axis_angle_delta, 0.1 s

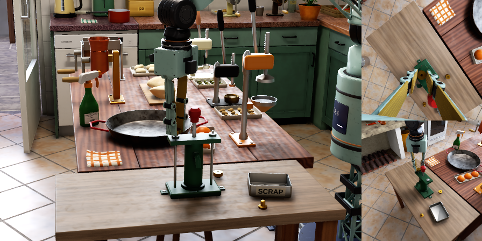R 879 435 981, 0 0 -100, -69 -73 0, 31. Camera 1190 2127 1562, -18 -93 -31, -98 18 1

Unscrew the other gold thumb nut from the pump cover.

rotation: 0.00 0.00 1.00 17.0; gripper: 1.2
